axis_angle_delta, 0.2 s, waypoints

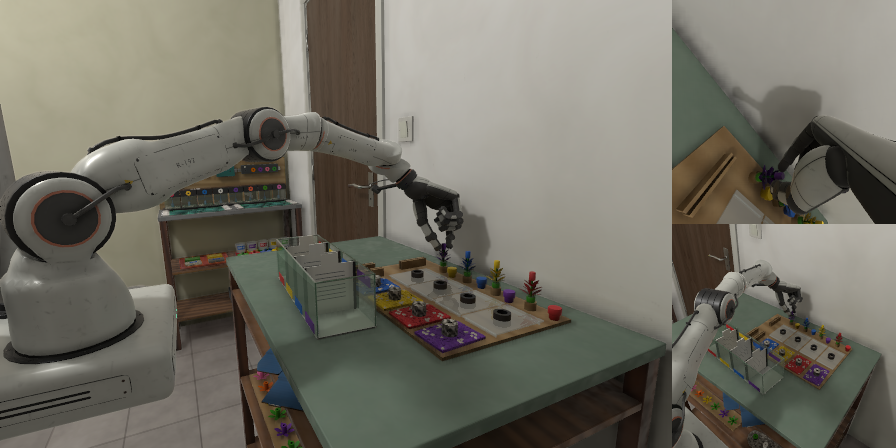R 883 208 92, 0 -42 -91, 100 1 0, 6, tips 22 46 176, 22 86 178, 9 62 105, -14 57 94, -30 55 85. Base. Camera 229 -618 353, 37 91 -19, 92 -38 -4

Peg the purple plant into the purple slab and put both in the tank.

position: 0.1 0.0 -0.1; gripper: 0.0; thumb: 0.0 0.4 0.0; index: 0.1 -0.6 0.0; middle: 0.0 0.0 -0.1; ring: 0.0 0.0 0.0; little: 0.1 0.0 0.0
